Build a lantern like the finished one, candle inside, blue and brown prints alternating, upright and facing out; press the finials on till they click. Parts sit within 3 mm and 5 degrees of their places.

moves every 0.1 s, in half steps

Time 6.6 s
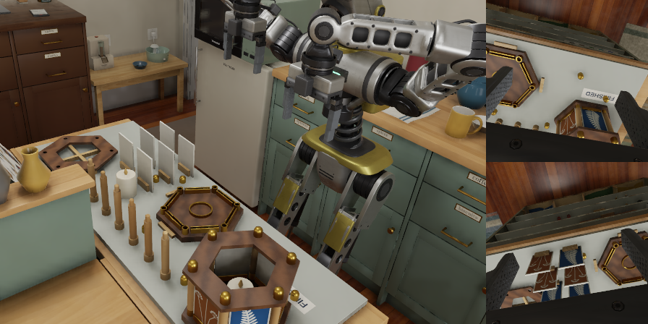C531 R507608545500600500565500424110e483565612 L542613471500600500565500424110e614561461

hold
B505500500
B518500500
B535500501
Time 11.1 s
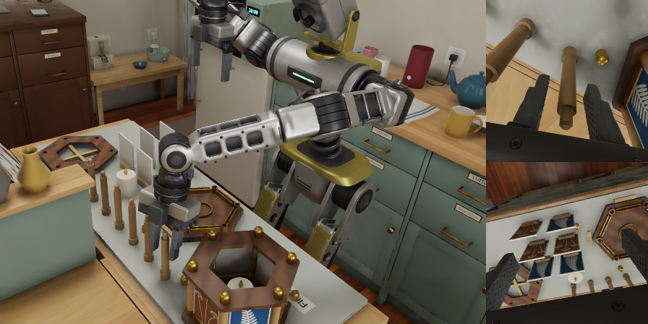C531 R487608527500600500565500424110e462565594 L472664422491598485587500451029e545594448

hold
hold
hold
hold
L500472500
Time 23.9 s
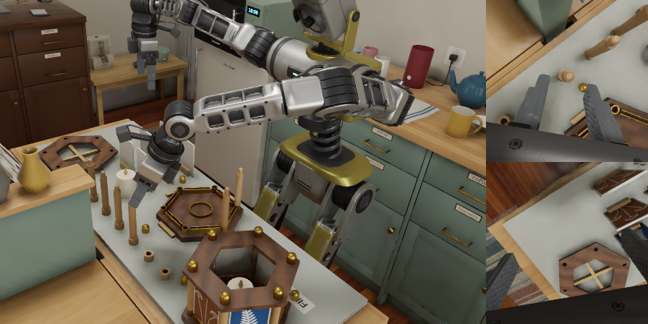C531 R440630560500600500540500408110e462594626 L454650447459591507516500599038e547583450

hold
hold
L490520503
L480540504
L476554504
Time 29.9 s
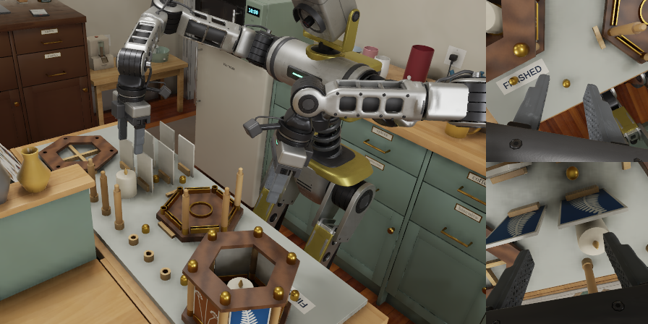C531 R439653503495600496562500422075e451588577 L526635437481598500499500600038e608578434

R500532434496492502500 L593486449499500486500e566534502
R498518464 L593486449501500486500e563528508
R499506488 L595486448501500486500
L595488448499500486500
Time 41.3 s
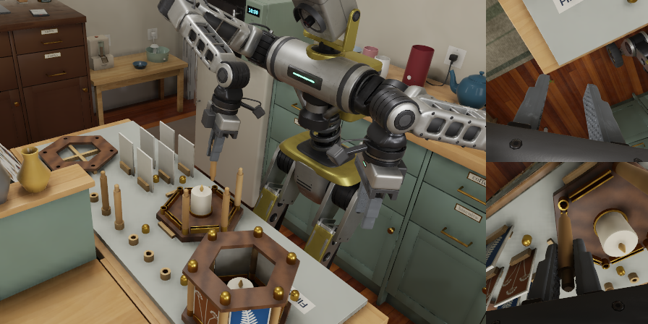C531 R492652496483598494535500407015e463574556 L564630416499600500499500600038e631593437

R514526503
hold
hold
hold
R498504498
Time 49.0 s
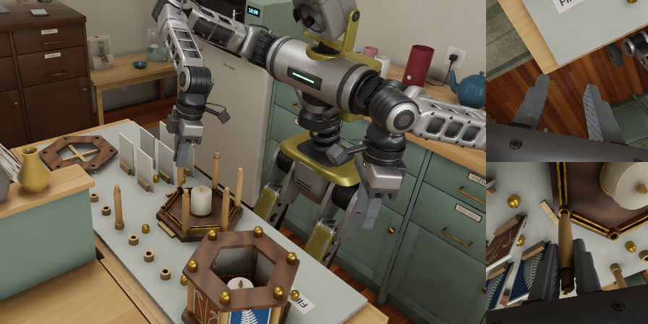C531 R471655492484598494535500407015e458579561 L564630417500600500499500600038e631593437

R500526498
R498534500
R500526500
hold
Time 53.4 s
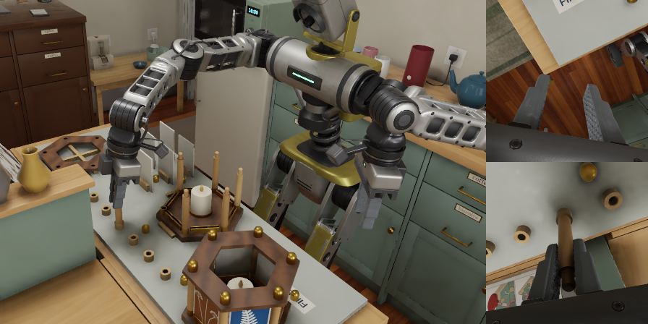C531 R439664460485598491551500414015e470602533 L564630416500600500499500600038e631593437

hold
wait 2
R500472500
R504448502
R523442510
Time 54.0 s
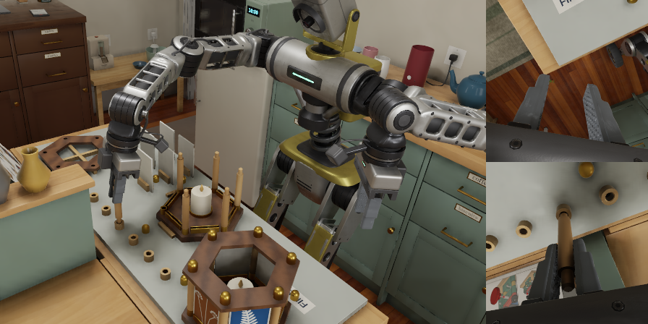C531 R440659460485598491551500414015e470599533 L564630416500600500499500600038e631593437

R546456522e478448538
R565470530e476446545
R576480535e480454542
R580486536e486460538
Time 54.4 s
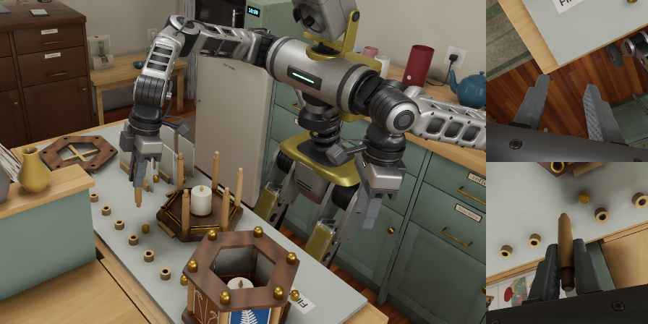C531 R452652465484598491551500414015e465589542 L564630417500600500499500600038e631593437

R574492535
R552512523
R527528511
R508524503
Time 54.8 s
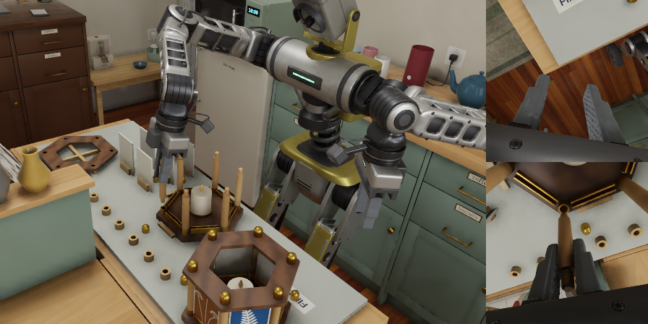C531 R464653471485598491551500414015e463585546 L564630417500600500499500600038e631593437

hold
R500500500
hold
hold
R500506498
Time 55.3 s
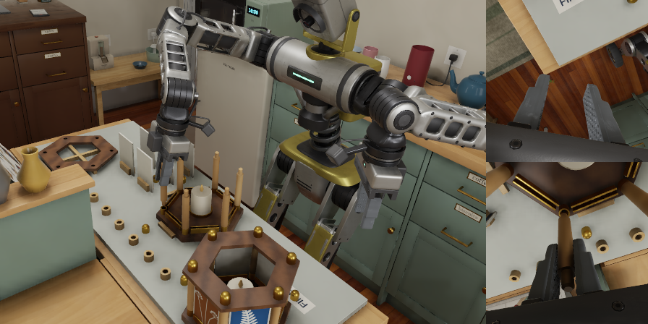C531 R464654471485598491551500414015e463586546 L564630416500600500499500600038e631593437

R500512498
R500524498
R500532500
R500524500
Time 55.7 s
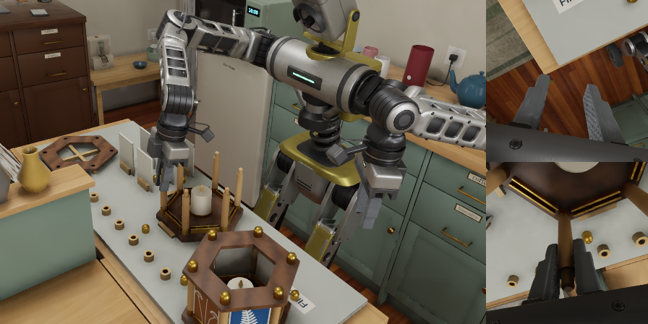C531 R464659470485598491551500414015e463588545 L564630416500600500499500600038e631593438

hold
hold
R500500500
R500500500500500500523
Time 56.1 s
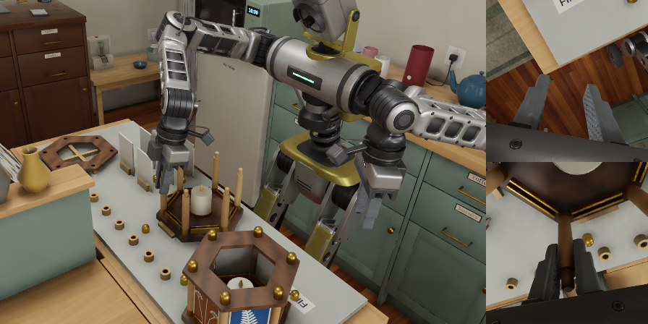C531 R464660470485598491551500414016e463589545 L564630416500600500499500600038e631593438

hold
hold
hold
hold
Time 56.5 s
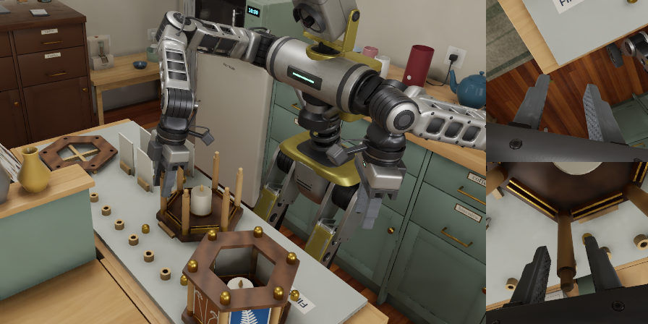C531 R464660470485598491551500414038e463589545 L564630416500600500499500600038e631593438

hold
hold
hold
hold
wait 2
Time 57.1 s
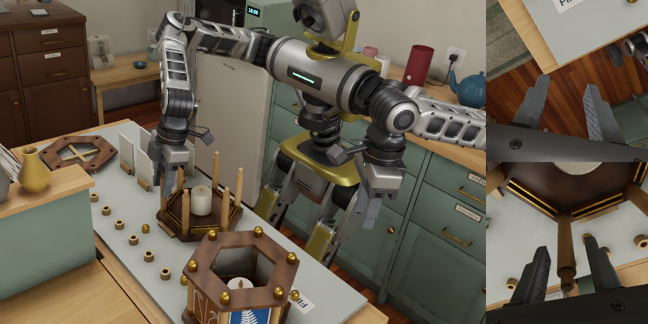C531 R464660470485598491551500414038e463589545 L564630416500600500499500600038e631593437

R498470498500514498500
R494438497502530496500
R490412501501544494500
R487410515503554494497
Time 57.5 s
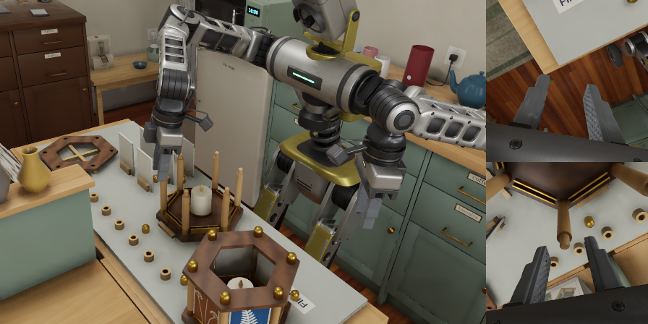C531 R462646471486599495529500404038e465584544 L564630416500600500499500600038e631593438

R480432546501560494500
R475466577501560492500e478466562
R471500597501556492500
R474518601499552494500
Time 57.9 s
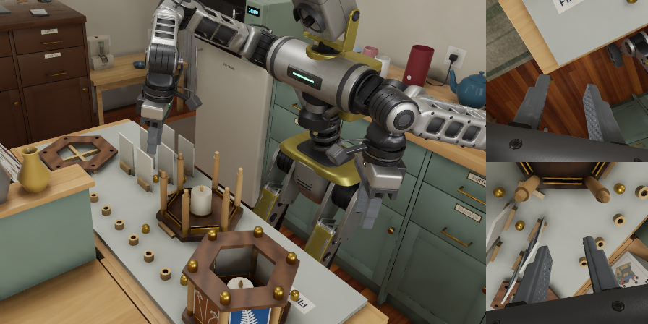C531 R457641487491600501486500401035e461577556 L564630417499600500499500600038e631593438

R476526603499548494500
R474526603499548494500
R474526603499548494500
R474526601497546494497e487506598
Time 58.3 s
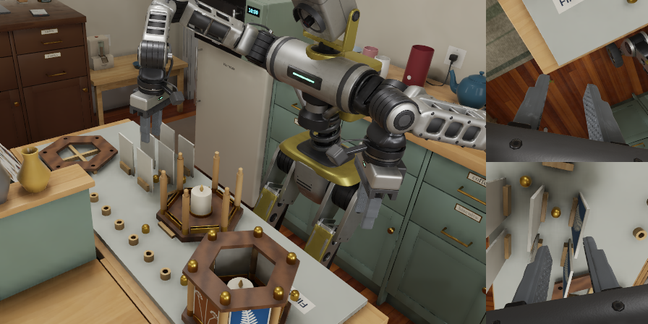C531 R451646509496600502453500412035e455578576 L564630416499600500499500600038e631593438

R474526601497546494500
R476526599497546494500
R476522587498540496500
R483518568498532498500
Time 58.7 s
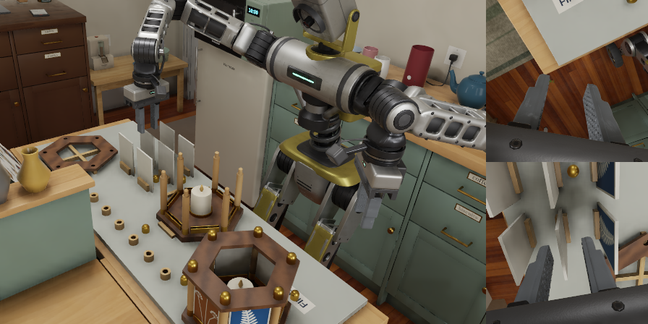C531 R446651529499600500428500431032e454582597 L564630417500600500499500600038e631593438

R490510537500520498500
R497504512
hold
hold
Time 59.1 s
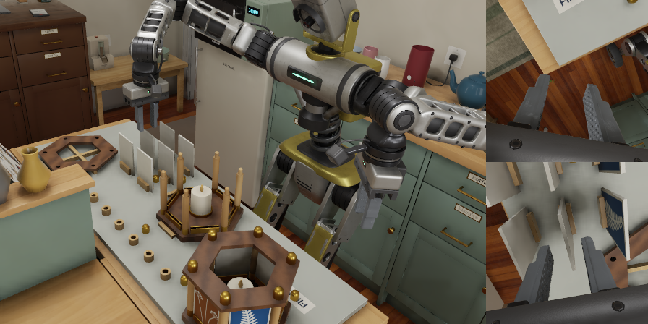C531 R445652532500600500424500435032e454584602 L564630416500600500499500600038e631593437

R498528500
R498556500e488534497
R500558502e488540499
R500540500e492528501
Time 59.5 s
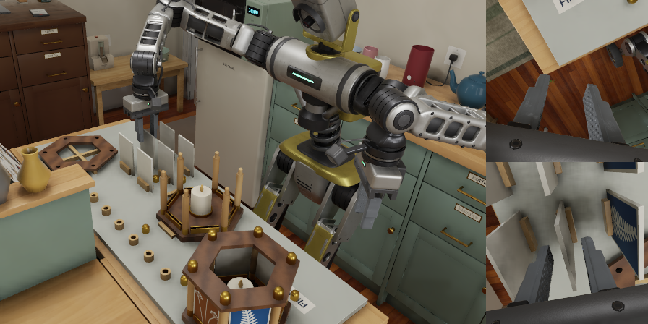C531 R445662532500600500424500435032e452589601 L564630417500600500499500600038e631593438

R500520500e496514500
Re500500500
hold
R500498500500500500468
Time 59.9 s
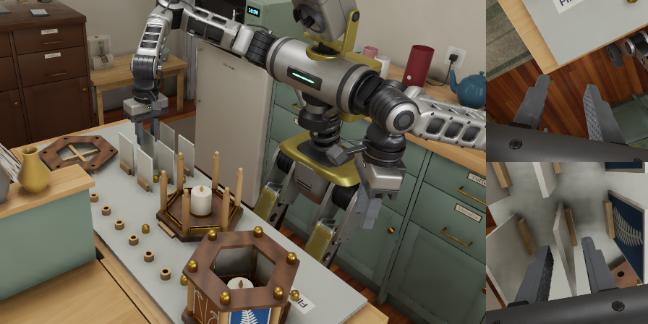C531 R445664532500600500424500435029e452590601 L564630416500600500499500600038e631593437

hold
R500500500
hold
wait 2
R500476500
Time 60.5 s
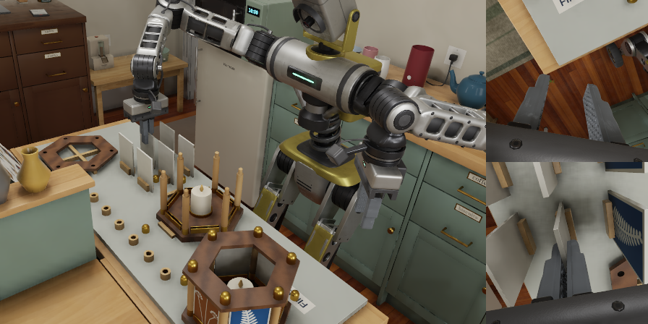C531 R445663532500600500424500435003e452590601 L564630416500600500499500600038e631593438

R500448500500502500500
R500420500500510500500
R502406500500520500500
R506398495500526500500
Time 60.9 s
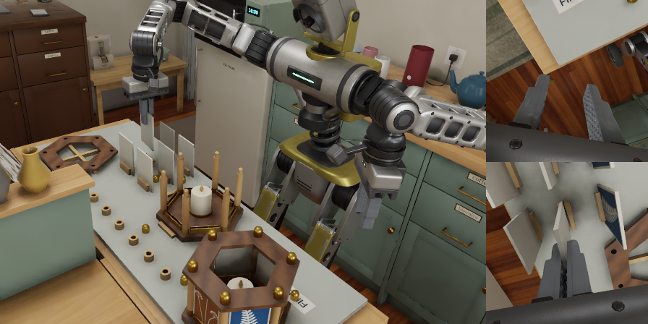C531 R445646532500600500418500443003e454586603 L564630416500600500499500600038e631593437

R513398487500528500500e513456489
R531410469502530500500e511452471
R549430451502532500500e511450453
R566458437500532500500e510456441
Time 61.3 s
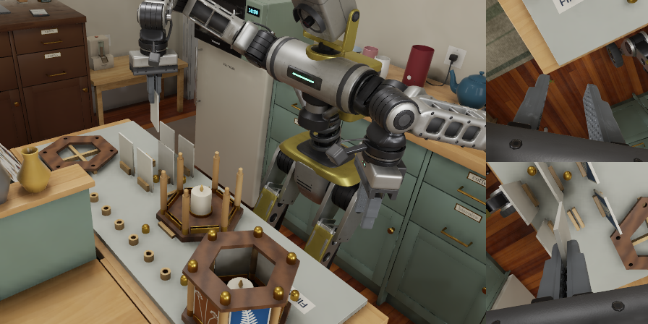C531 R453628524500600500407500463003e456576598 L564630416500600500499500600038e631593438

R573478428500530500500e511460433
R577490426500526500500e513464424
R577492424498526500500e518468422
R579492426498526500500e524470421
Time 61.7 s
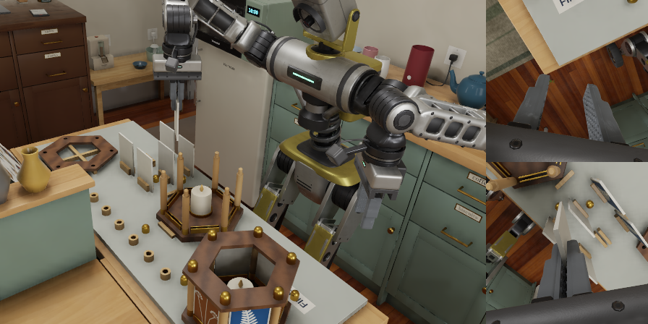C531 R470626509500600500402500482003e459568582 L564630416500600500499500600038e631593437

R577492426500526500500e530472419
R577490424500526498500e534476416
R577492424498526498500e540480418
R577492426498526500500
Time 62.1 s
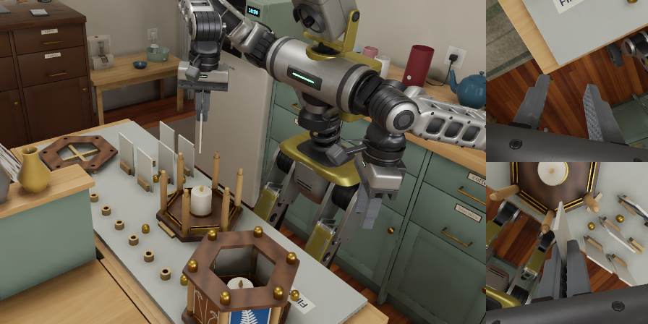C531 R486624493500600500400500501003e467563564 L564630416500600500499500600038e631593437

R577492426500526500500
R577492426500526500500
R577494426498528500500
R575504426498530500500
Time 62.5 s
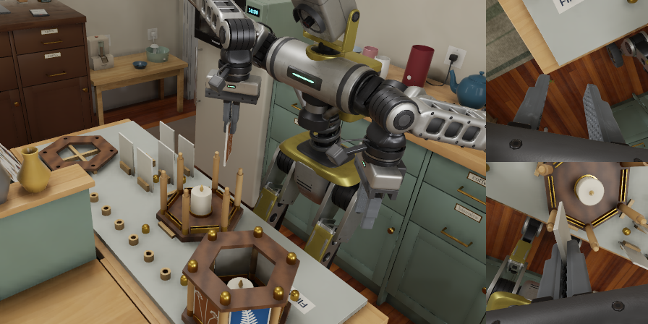C531 R503623477500600500402500522003e479561547 L564630416500600500499500600038e631593437

R570522431500530500500
R545556447500520500500e541522444
R521586468
R499602488
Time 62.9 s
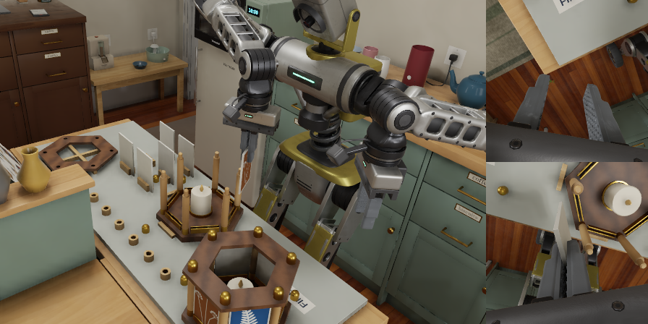C531 R512636467500600501406500533003e488566534 L564630416500600500499500600038e631593437

R488604499
R484592504
R486572505
R492540503
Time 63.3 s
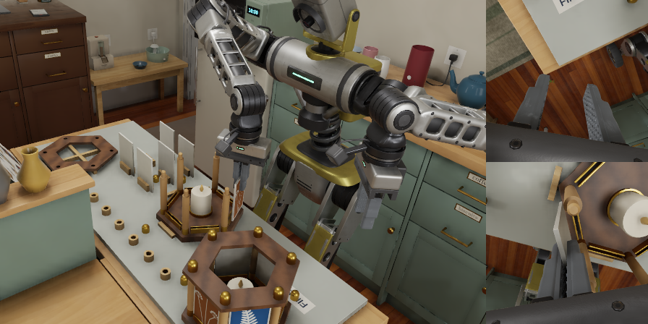C531 R509654468500600500406500533003e484574531 L564630416500600500499500600038e631593437

hold
R500500500
hold
R498500500
R494504503
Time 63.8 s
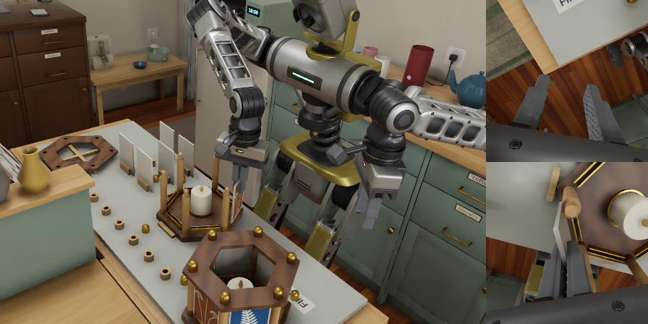C531 R509655468500600500406500533003e484574531 L564630416500600500499500600038e631593438

R488506505
R486506505
R486504503
R490504503
